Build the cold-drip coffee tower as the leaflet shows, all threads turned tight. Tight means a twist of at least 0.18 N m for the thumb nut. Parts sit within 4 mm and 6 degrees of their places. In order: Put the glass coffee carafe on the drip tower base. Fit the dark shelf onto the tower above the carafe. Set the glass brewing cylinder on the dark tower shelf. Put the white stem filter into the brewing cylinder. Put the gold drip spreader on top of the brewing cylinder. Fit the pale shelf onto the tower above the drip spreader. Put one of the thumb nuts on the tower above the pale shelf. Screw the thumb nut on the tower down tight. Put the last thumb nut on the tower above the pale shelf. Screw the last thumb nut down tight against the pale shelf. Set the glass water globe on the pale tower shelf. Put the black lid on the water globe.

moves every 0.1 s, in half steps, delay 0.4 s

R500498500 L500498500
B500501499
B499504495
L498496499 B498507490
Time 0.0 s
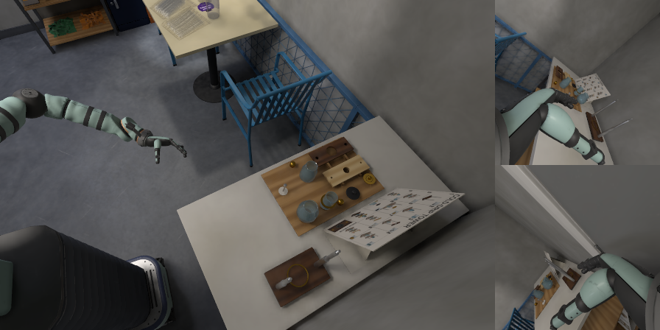C561 R430697210539510592587528460081t513490603i518589604m503590605e321694162 L432710370548503412415475453080t513510603i518411604m503411605e329667392

B497511485
B496515480
B495519475
B494522471
B494526466
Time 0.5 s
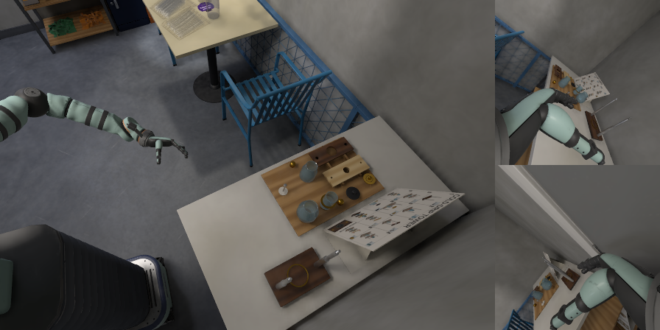C561 R427697209542510590586528457081t513490603i518589604m503590605e317694165 L434710369545503411414475455080t513510603i518411604m503411605e331667395

R497496501 L499498502 B493529461
B492532457
B491535453
B491539449
B491542445
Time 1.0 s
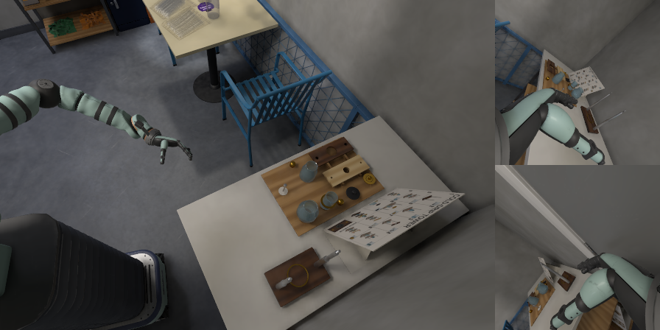C561 R412697209552510585580528447081t513490603i518589604m503590605e297694179 L439710367534503406409475466080t513510603i518411604m503411605e340667405

B490544441
B489546438
B489549435
B489552431
B489554428
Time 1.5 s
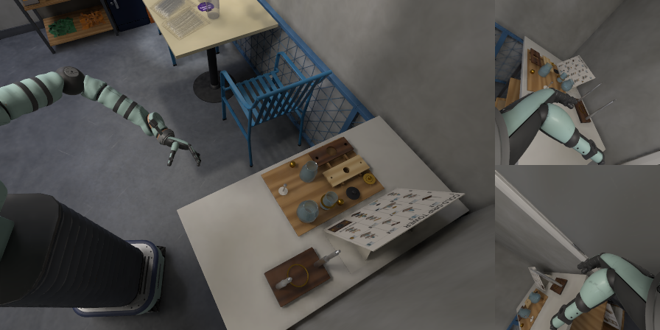C561 R388697214568510572568528432081t513490603i518589604m503590605e270694207 L446710363514503401404475485080t513510603i518411604m503411605e358667420

B488556426
B488558424
B488559422
B487561420
B487562418
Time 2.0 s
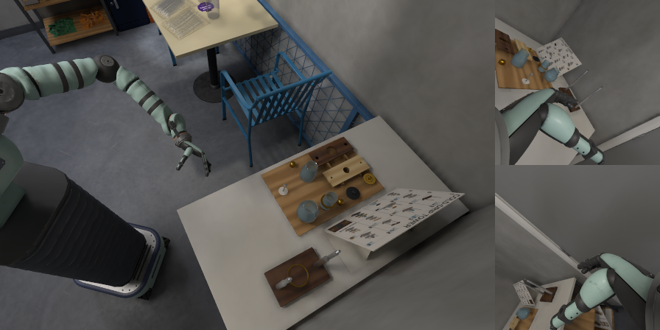C561 R359697227585510551547528416081t513490603i518589604m503590605e243694252 L455710355487503401404475511080t513510603i518411604m503411605e385667434

B488563417
B488563417
B487564416
B487564415
B487564415
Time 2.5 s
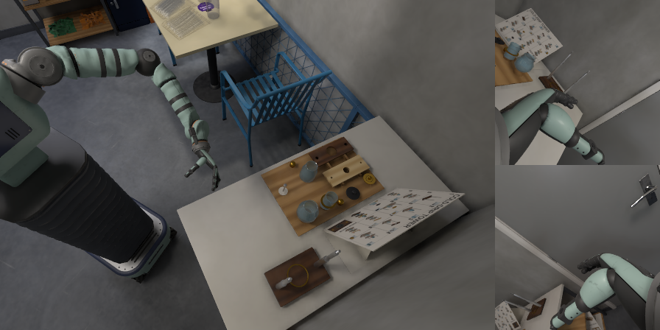C561 R330697252597510522519527406081t513490603i518589604m503590605e228694312 L461709344457503410412476541080t513510603i518411604m503411605e420667441

B487563416
B487563417
B487562418
B488562419
B488561420
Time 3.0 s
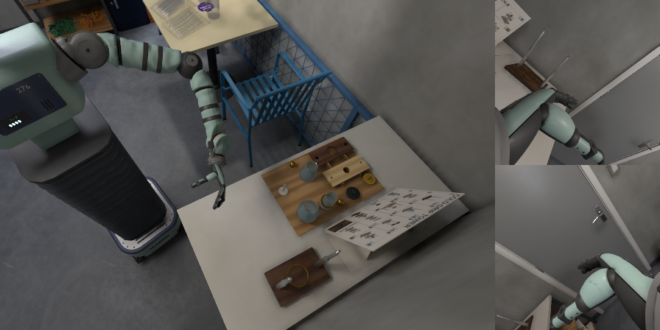C561 R311697286599510490487527405081t513490603i518589604m503590605e234694375 L465710331430503428430476567080t513510603i518411604m503411605e456667435

B488559422
B488557424
B488556426
B489554428
B489552431
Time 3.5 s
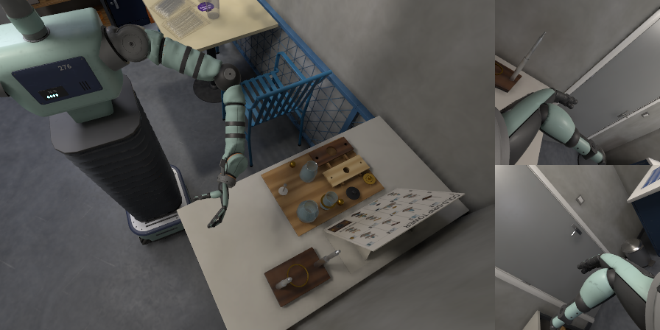C561 R304697322591510459458527413081t513490603i518589604m503590605e258694431 L464710317412503453454475585080t513510603i518411604m503411605e488667419

B489549435
B489547438
B490545441
B491542444
B491538448
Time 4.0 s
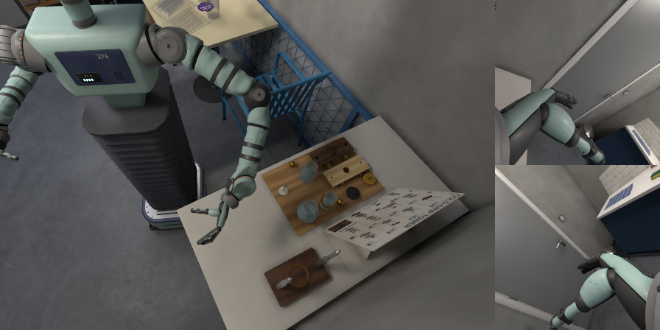C561 R307697355576510436436527428081t513490603i518589604m503590605e292694472 L460710306402503479479475595080t513510603i518411604m503411605e511667398

B492535453
B492532457
B493530461
B494526466
B494522471
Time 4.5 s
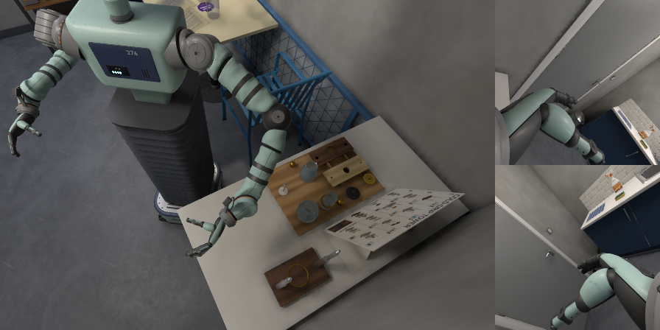C561 R315697378561510422423527443081t513490603i518589604m503590605e325694496 L454710299400503500499475597080t513510603i518411604m503411605e523667378

B495519475
B496515480
B497511485
B498508489
hold
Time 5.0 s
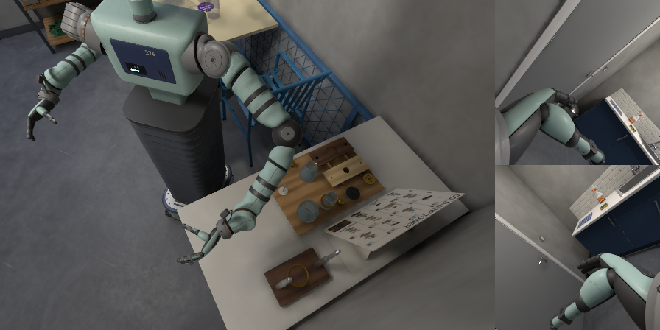C561 R323697391551510415416527453081t513490603i518589604m503590605e348694507 L451710295401503513512475596080t513510603i518411604m503411605e529667364

hold
hold
hold
hold
hold
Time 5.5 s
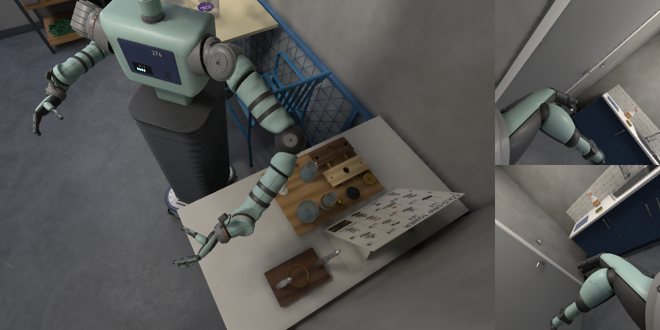C561 R325697394548510413414527456081t513490603i518589604m503590605e354694509 L449710294401503516515475596080t513510603i518411604m503411605e530667361

hold
R500500500 L500500500
R499510502e489502506 L500510500e499510497
R499524502e481510509 L499524502e502522496
R497538501e482524508 L497538501e502536496
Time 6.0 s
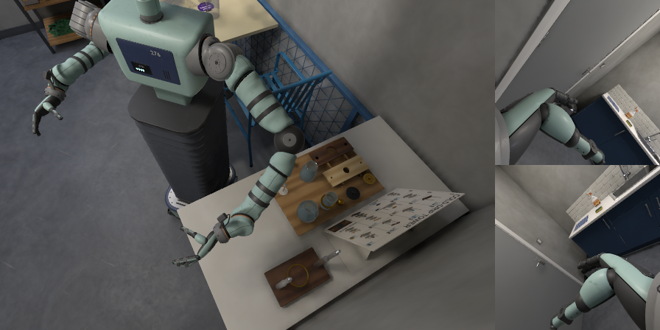C561 R324697394548510413414528456081t513490603i518589604m503590605e354694509 L449710294401503516515475596080t513510603i518411604m503411605e530667361

R498546499e482528506 L498544499e500544496
R500550500e485528505 L500550500e499546497
R500544500e490528504 L500544500e502542496
R499538502e492530503 L500536500e503538497
R499538502e495530502 L500538500e503538497
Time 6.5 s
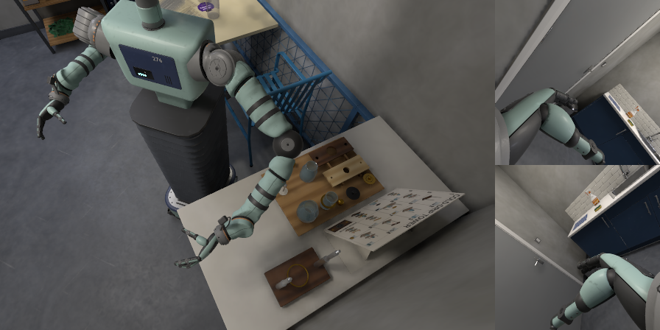C561 R324706394548510413414528456081t513490603i518589604m503590605e350698511 L449719294401503516515475596080t513510603i518411604m503411605e530675360

R499536502e495530502 L499536502e503536497
R500536500e493528501 L499534502e503536497
R500536500e493528501 L499536502e503538497
R499534502e495528502 L500536500e505536498
R499536502e493526501 L502536501e504538495
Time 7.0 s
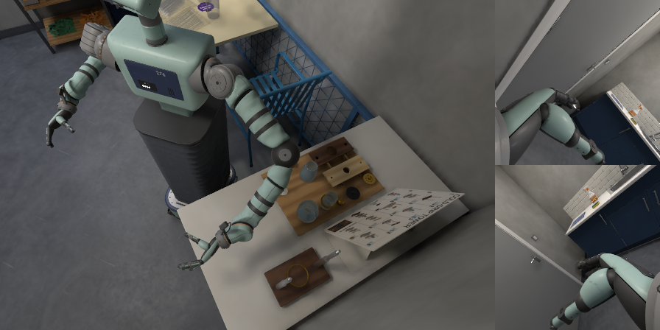C561 R324718394548510413415528456081t513490603i518589604m503590605e347706512 L449731294401503516515475596080t513510603i518411604m503411605e530686359

R502536501e493524501 L502534501e506536496
R502530501e495524502 L499528502e506532496
R499516502e497520503 L499514502e508522497
Re497508501
hold
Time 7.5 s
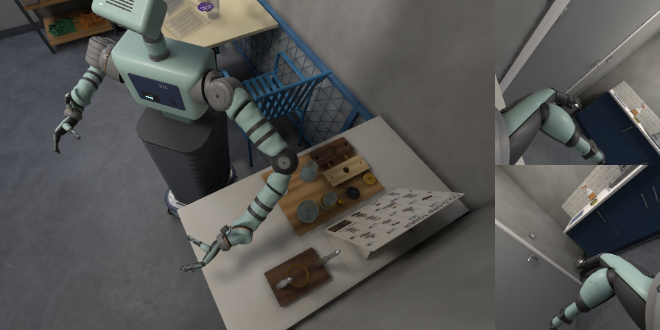C561 R324730394548510413415528456081t513490603i518589604m503590605e345714512 L449743293401503516515475596080t513510603i518411604m503411605e531697358

hold
hold
hold
L514494514502496496500t500497501i500503501m500503500
L528486531503490493500t500492501i500509501m500509500
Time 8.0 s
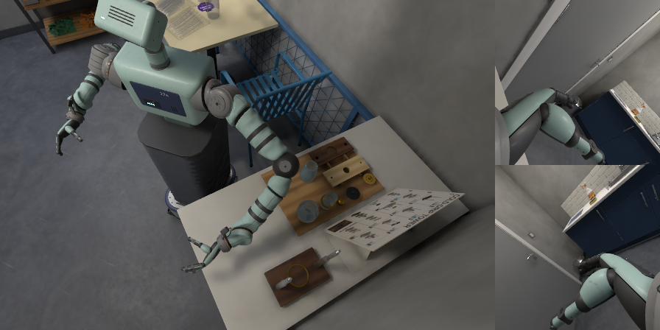C561 R324732394548510413414528456081t513490603i518589604m503590605e345716512 L449744293401503516515475596080t513510603i518411604m503411605e532699358

L545476549505484489500t500493501i500507501m500501500
L556470562506480485500t500483503i500510502m500507500
L566468571507478483500t500497500i500501500m500503500
L568470571507478483500t500497500i500503500m500505500
L565472568508480486500t500503499i500500499m500504500
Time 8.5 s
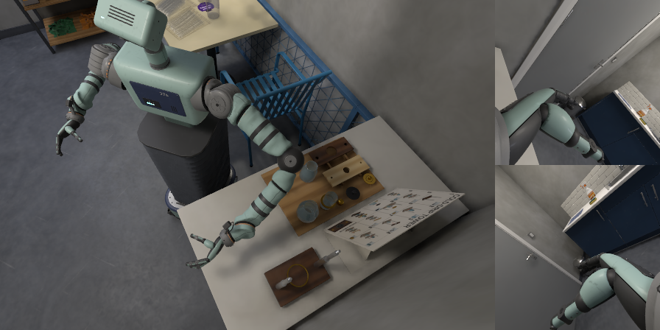C561 R324732394548510413415528456081t513490603i518589604m503590605e345716512 L455742299401508509506472596074t513504605i518419606m503416605e540695365

L562474565508480486500i500499500m500501500
L569474563506478485500t500485500i500509501m500507500e520544645
L582472564507476483500t500501500i500501500m500502500e511518641
L581474562508474482500t500494500i500504500m500503500e506488626
L576478557507476483500t500507499i500496499m500498500e498476610
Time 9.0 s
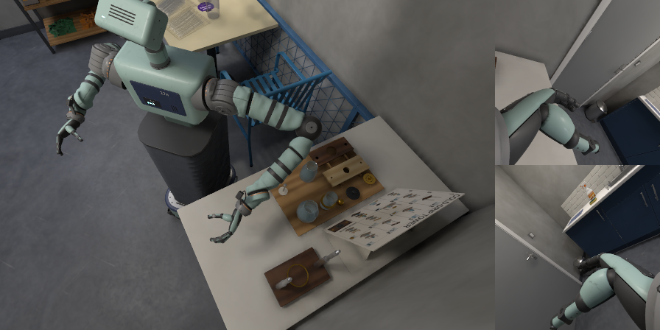C561 R324732394548510413415527456081t513490603i518589604m503590605e345716512 L473735317404525490482466592066t513499605i518422606m504421605e554693397

L564484548505480487500e493474590
L548488535504484491500e493474564
L531492519502490494500
hold
L502498496500498500500
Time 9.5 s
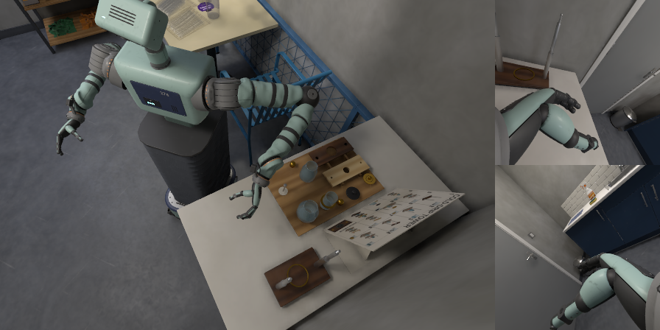C561 R324732395548510413414527456081t513490603i518589604m503590605e345716512 L494729334413541472457465583061t513497605i518423606m504423605e555690429

hold
hold
L500500500e493522506
Le480566522
Le463602526
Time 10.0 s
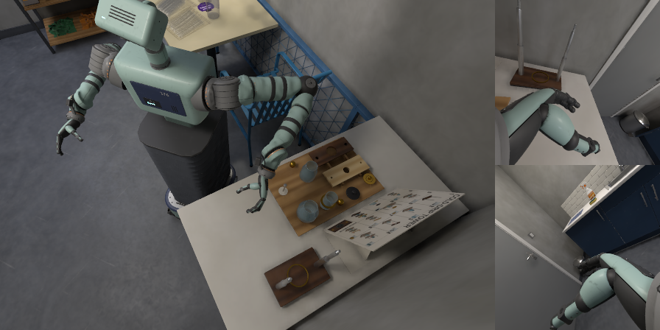C561 R324732394548510413415527456081t513490603i518589604m503590605e345717512 L498728336416544469452466581064t513499605i518422606m504422605e555688434

Le452612521
Le442612510
Le433612500
Le425608488
L498498499e419600477
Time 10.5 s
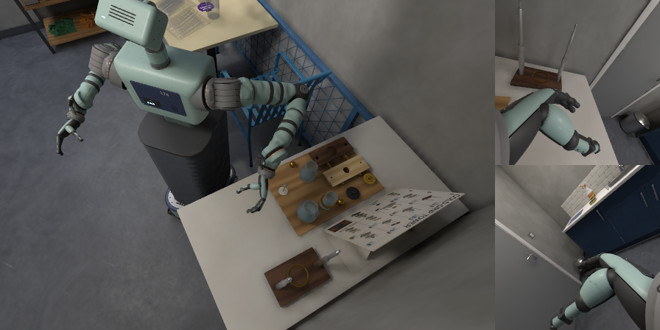C561 R324732394548510413414527456081t513490603i518589604m503590605e345717512 L498729336416544468452466581064t513499605i518422606m504422605e547708439

Le428578475
hold
hold
hold
L515496511502496496500
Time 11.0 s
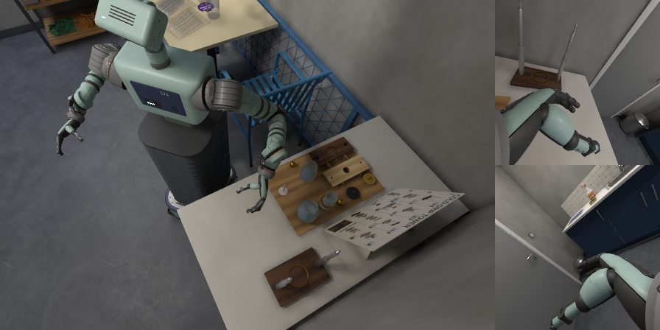C561 R324732394548510413415528456081t513490603i518589604m503590605e345717512 L498728336416543468452466581064t513499605i518422606m504422605e527735436

L532494522503490493500e504484528
L550490536505486489500e504476543
L565488546508482486500e504468554
L577488554510478482500
L582490558508474480500
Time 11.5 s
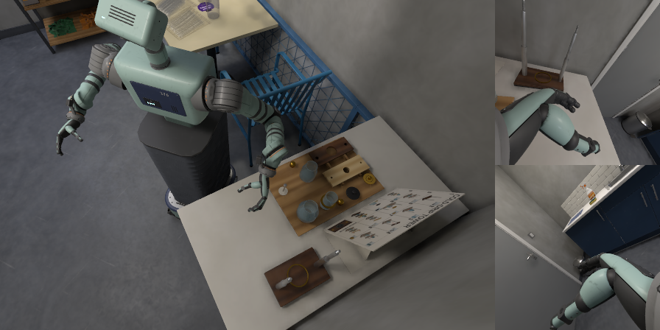C561 R324732394548510413415527456081t513490603i518589604m503590605e345717512 L501728339418546466448466579064t513499605i518422606m504422605e527734438

L584494559508474480500
L587496558508474482500e477472555
L585500557508474482500e472480547
L585504557508474480500e471484540
L584510554510474480500e469492533
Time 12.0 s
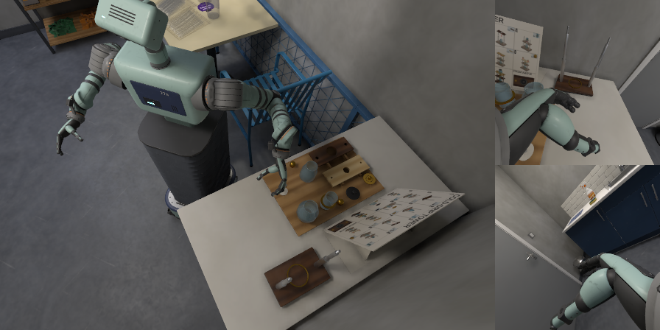C561 R324732395548510413414527456081t513490603i518589604m503590605e345717512 L523726354436562454428471563064t513499605i518422606m504422605e526724456

L585516555510474480500e469498524
L582524553508474480500e464508518
L579532554508474480500e461516510
L574540552510474480500e459528500
L567546547510476480500
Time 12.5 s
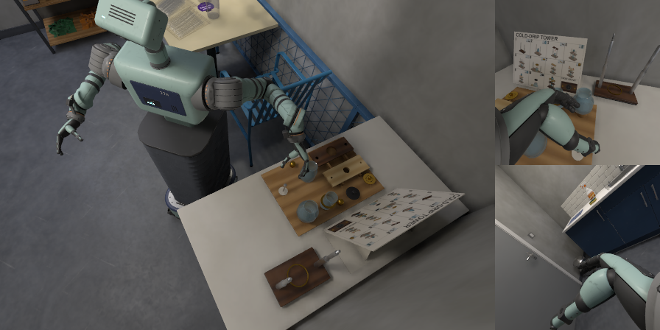C561 R324732395548510413414527456081t513490603i518589604m503590605e345717512 L548729370461575447410482541064t513499605i518422606m504422605e517720466

L554550537507480483500
L540548529505484487500
L525540519506488492500
L512530507
L504514500501498498500
